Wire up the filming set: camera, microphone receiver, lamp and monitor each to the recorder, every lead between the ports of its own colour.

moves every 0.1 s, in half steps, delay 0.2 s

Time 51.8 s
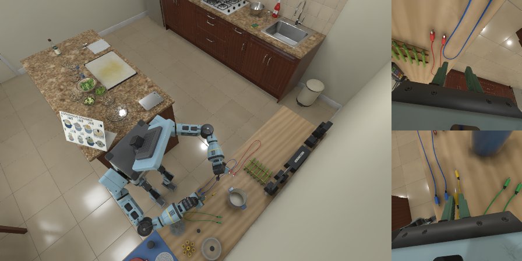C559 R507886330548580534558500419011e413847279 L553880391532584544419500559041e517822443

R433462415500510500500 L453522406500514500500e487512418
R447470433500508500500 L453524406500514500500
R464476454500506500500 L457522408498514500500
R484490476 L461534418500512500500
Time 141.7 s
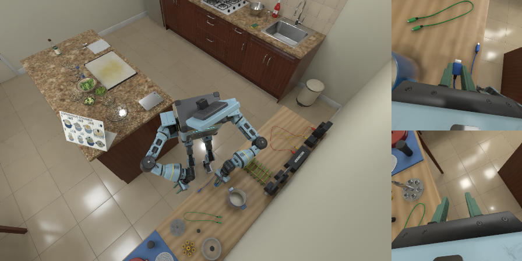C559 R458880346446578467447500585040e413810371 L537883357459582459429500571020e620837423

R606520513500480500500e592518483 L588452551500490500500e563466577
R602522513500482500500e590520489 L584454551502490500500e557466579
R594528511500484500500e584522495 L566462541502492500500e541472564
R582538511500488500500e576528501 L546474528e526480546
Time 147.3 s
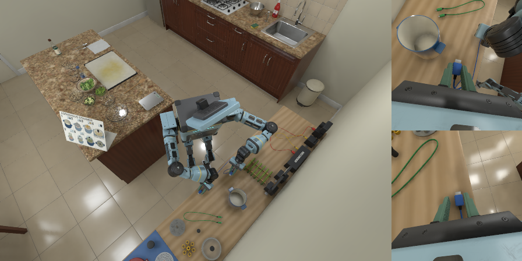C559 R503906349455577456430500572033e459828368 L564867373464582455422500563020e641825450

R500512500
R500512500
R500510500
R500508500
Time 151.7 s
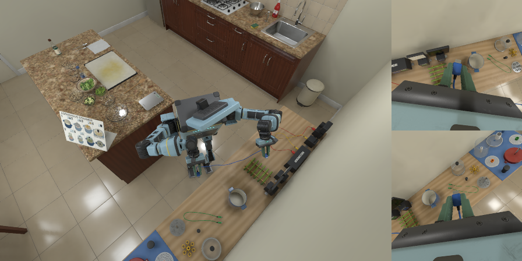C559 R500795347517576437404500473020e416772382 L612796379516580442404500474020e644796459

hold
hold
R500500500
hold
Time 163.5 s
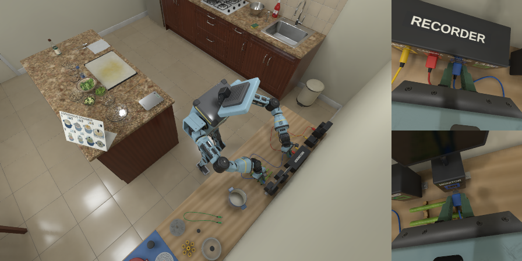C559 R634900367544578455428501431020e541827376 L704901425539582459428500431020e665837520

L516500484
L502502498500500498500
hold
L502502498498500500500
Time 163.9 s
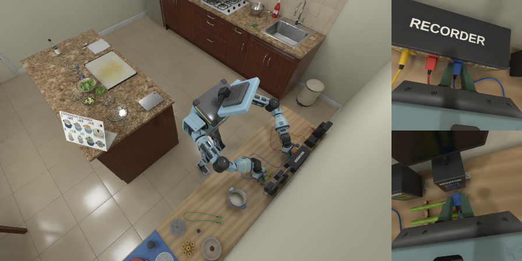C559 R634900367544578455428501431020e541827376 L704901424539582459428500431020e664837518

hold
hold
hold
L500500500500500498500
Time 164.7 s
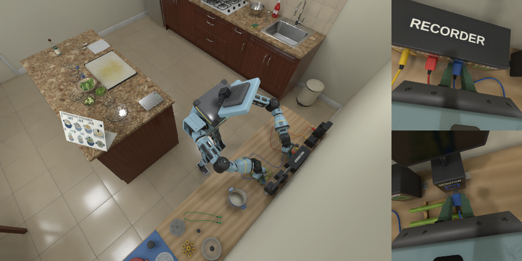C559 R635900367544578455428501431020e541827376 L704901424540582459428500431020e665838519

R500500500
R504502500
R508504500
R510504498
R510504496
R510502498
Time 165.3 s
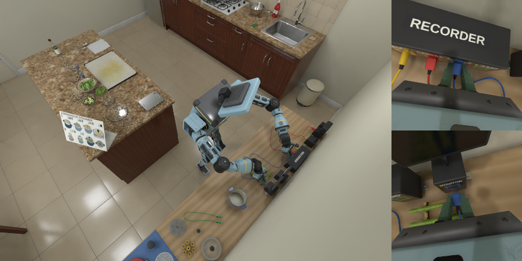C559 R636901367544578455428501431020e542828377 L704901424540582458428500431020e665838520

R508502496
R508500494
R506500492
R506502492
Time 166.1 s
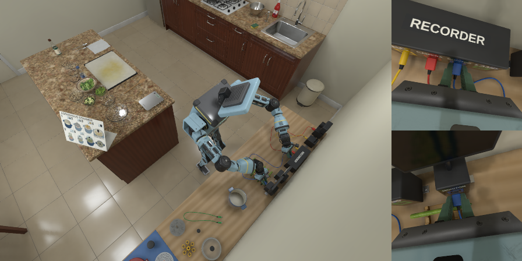C559 R639901365543578455428501431020e544828378 L704901424540582458428500431020e665838519

R516500480
R516500480 L498500502
R502502498500500500500 L502502498500500500500
R500500498498500498500
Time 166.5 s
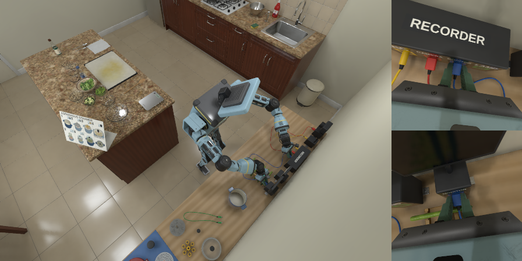C559 R640901364543579456428500431020e545829379 L704901424540581458428500431020e664838519

L502502500
hold
hold
hold
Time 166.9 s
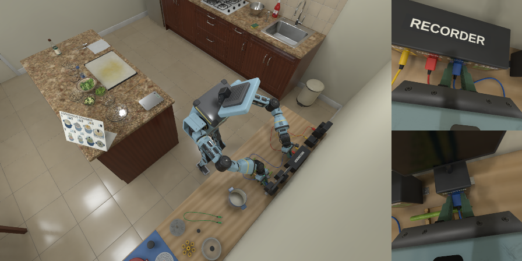C559 R640901364543579455428500431020e545829379 L704901424540581458428500431020e665838520

R500500500498500498500
R498500502
hold
hold
L500500500
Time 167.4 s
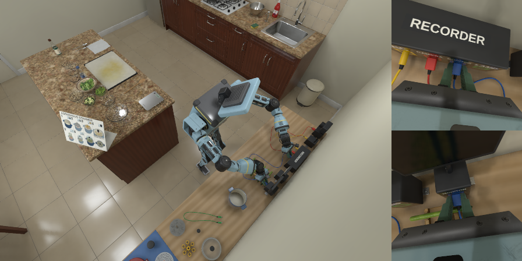C559 R640901364544578455428501431020e545829379 L704901424540581458428500431020e665838520

hold
R498500502
hold
R498500502500500500514 L500500500500500500514
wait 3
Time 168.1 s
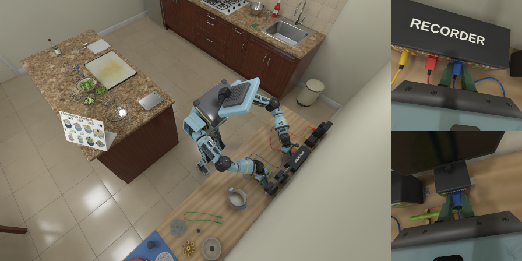C559 R639901364544578455428501431028e544829379 L704901424540581458428500431028e665838520

hold
R498488502 L498486502
R496474504 L496468504
R492456508 L490444512
R488446512500500500503 L480432524500500500506
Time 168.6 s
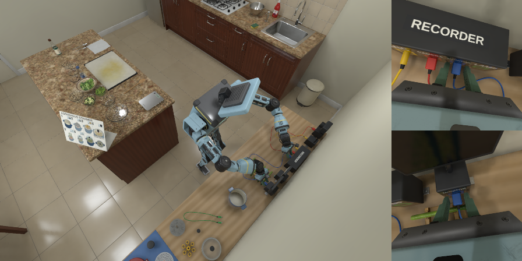C559 R639900364544578455428501431034e544828378 L704899424540582458428500431034e665837520

R480436522 L468422538
R470436532500500500507 L454424552500498500507
R464436540500498502500e474454480 L449426562500488502500
R462436544500496502500e474452482 L451432568500476502500
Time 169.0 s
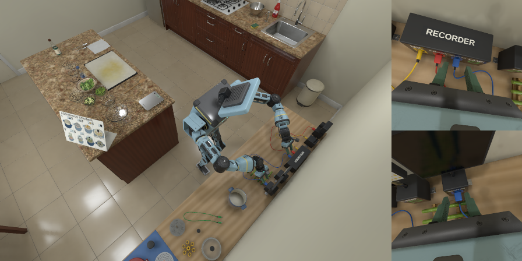C559 R636888368544577455428501431041e541822375 L699885430541581458428500431043e667832528

R466438550500484502500e468456482 L467446562500462502500
R473446554502472500500e464464482 L484468550500450500500
R488458546500462500500e466470484 L494482540500442502500
R498476538500456502500 L498490536500440502500
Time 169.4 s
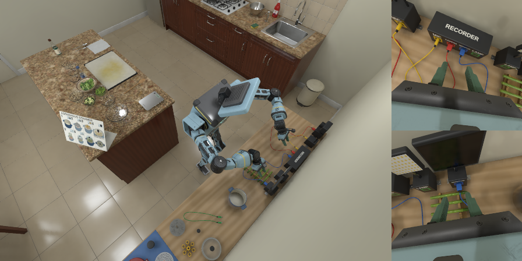C559 R628874378547578458434500425041e535813370 L690871444548581467444500417043e668826538

R506484534500454502500 L502490534500442500500e502496470
R508484532500454500500 L500490534500442500497
R506486530500454500500 L498488536500442502500
R506488532500454500500 L496490536500442502500
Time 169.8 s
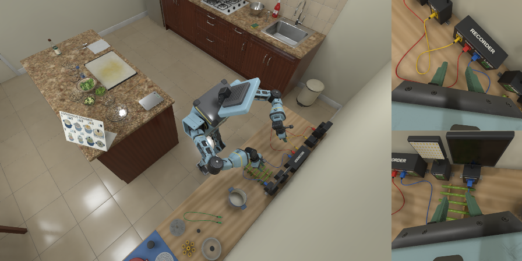C559 R627869386558578475461500408041e528808367 L690869451557581490483499401043e668826534

R506488532500454500500e486486496 L496490536502442500500e502484470
R506488532500454500500e490484498 L494492534502444500500e504464472
R504488526500462500500 L496490528500452500500e504460480
R502492518500472500500 L496494520500466502500e502470488
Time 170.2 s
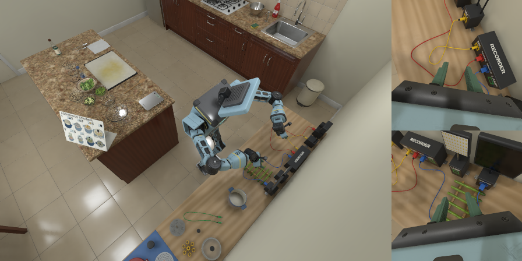C559 R628866393563578496494500400041e525806366 L689866459556582515526500403040e668825528

R500496510500484500500 L498496512500482502500e500484494
Le500494498
hold
L500502500500500500500
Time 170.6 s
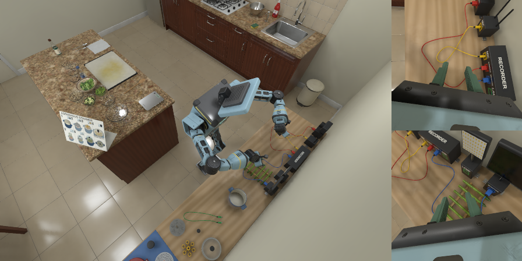C559 R629864396563578507512500401041e524804366 L688865463551582526546500411040e669818525

hold
hold
B500498500
B500494498
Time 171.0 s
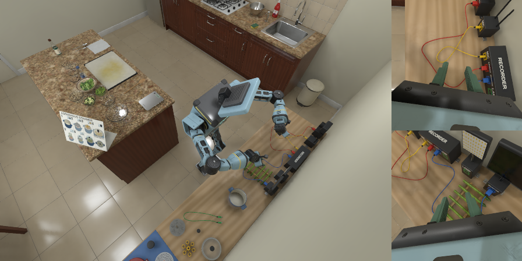C559 R629864396563578507512500401041e524804366 L688865463551582526546500411040e669818525

B500489497
B501484495
B501479494
L498500498 B501475492
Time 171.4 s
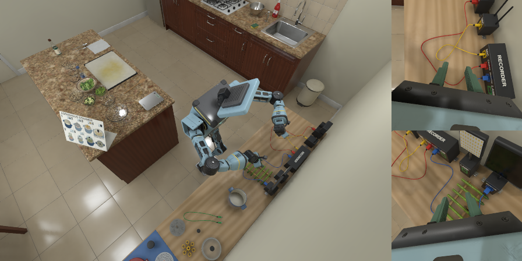C559 R626864394562578507511500401041e521804364 L686865460551582526545500411040e667818523

B500471491
B500468491
B501466490
B501464489
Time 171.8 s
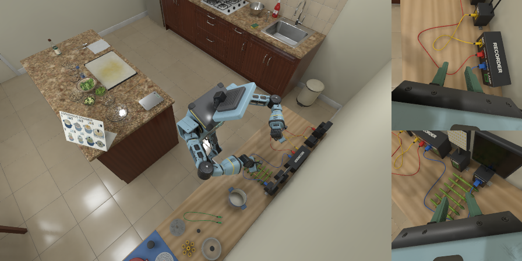C559 R615865384563578505509500400041e511804357 L677865448552582525543500410040e660818512

B501463489
B500462489
B500463489
B501464489
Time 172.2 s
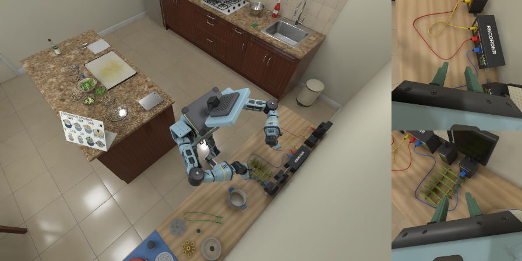C559 R601865370563578503505500400041e496804347 L664865432553582523540500409040e650818498

B501466490
B501469491
B501472492
B500475492
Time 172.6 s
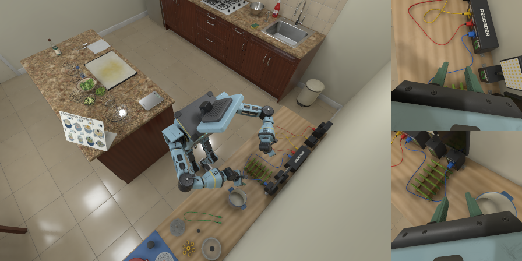C559 R586865357563578501502500400041e480804338 L651865418553582521537500407040e639818483

B500479494
B500484495
B501489497
B500494498
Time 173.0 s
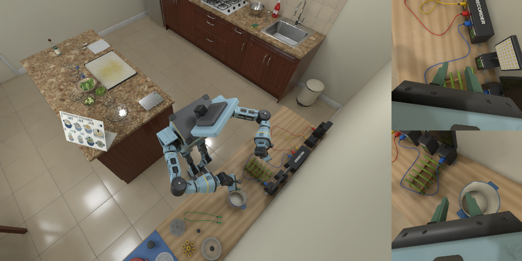C559 R575864349563578500500500400041e469804331 L642865408554582520536500407040e631818473

B500497499
B501496499
B502491497
B502485496
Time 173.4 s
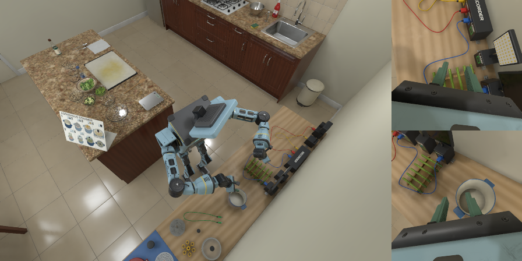C559 R573864347563578499500500400041e465804329 L640865406554582520535500406040e628818470

B502480494
B503476493
B504472491
B504469491
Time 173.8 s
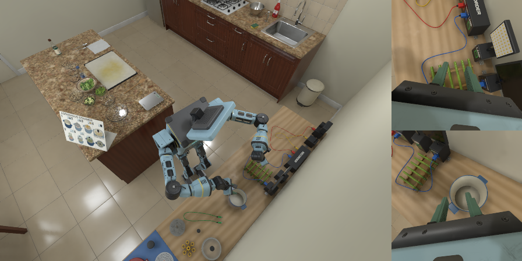C559 R567865341563578499498500400041e460804326 L634865399554582519534500406040e624818465

B505467490
B505465489
B505463489
B505462489
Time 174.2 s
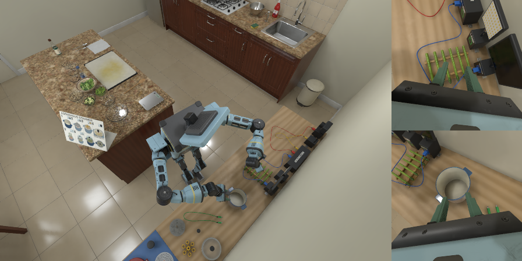C559 R554864329563578497495500400041e447804317 L623865385555582517531500405040e615818452

B505463489
B505464488
B505465489
B504468490
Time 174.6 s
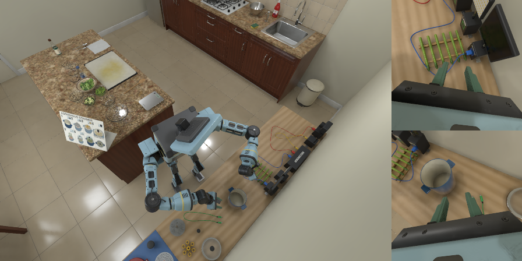C559 R538864316563578495492500400041e431804308 L609865369555582516528500404040e604818436

B504471491
B503474492
B503478494
B503483495
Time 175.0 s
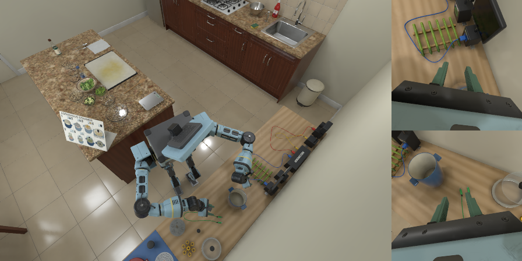C559 R524864305563578493489500401041e416804300 L596865356556582514525500403040e593818423

B502488496
B501493497
hold
hold
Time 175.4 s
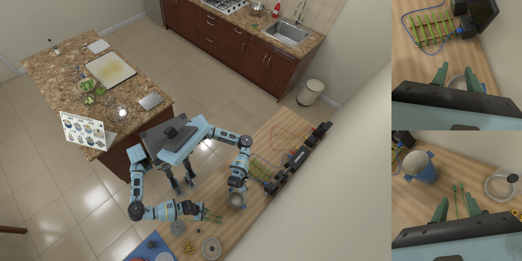C559 R517865300563578492488500401041e408804295 L590865350556582513524500403040e587818416

hold
hold
hold
R518524494500498500500 L502506496
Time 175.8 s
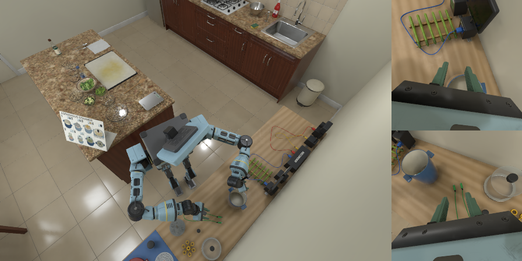C559 R517864300562578492488500401041e407804295 L590865350556582513523500403040e586818415

R538548488 L506514492e498496494
R558574483500496500500 L508520490e498492492
R568584479500494500500 L508518490e498492494
R566592481 L508518492
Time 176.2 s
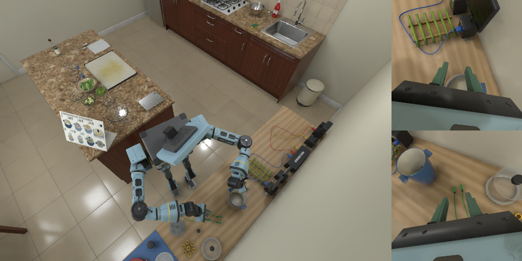C559 R524873297563578493489500401041e415810296 L591867349556582513523500403040e586818414

R558588483500496500500 L508514492
R544586486 L506518492
R532580488 L506516490
R522566492 L506516490
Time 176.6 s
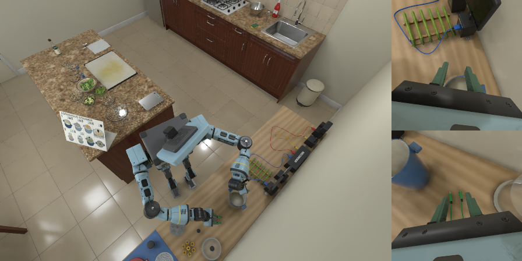C559 R536892294562578496493501400041e429824301 L593871347556582513524500403040e585818413

R512550494 L508516490
R506528496 L506518492
L506516492
R500500500 L504510494
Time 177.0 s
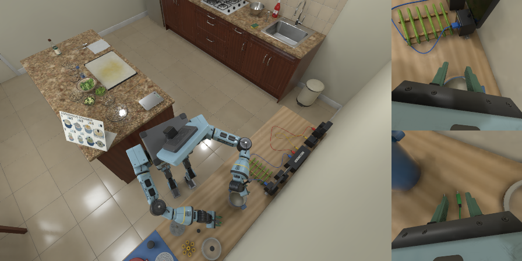C559 R539903293562578496493501400041e433831304 L594874345556582513524500403040e585819411

hold
hold
hold
R500502498500500500489
R502508498
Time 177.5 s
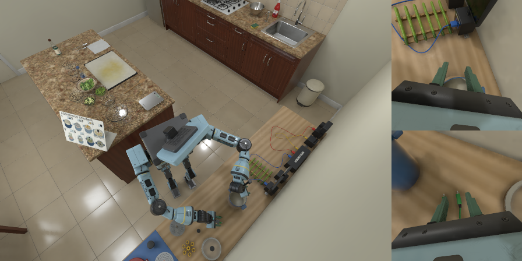C559 R540904293563578496492500400041e434832305 L595876344556582513523500403040e584821410

R504512498500500500487
R504512500
R502510500
R502510500
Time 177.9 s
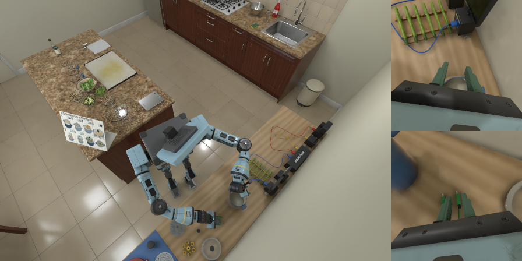C559 R540905293563578495492500400024e435834306 L595876344556582513523500403040e584821411

R500510498
R500510500
R500510500
R500510500
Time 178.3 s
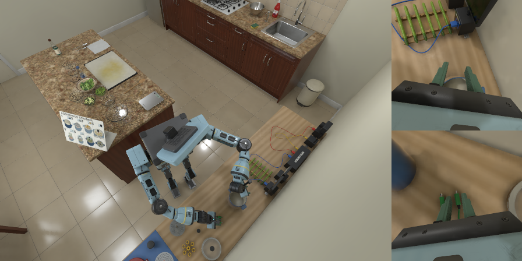C559 R540907292563578496492500400024e435835306 L595876344556582513523500403040e584821411

R500510500
R500508500
R500508500
R500508498
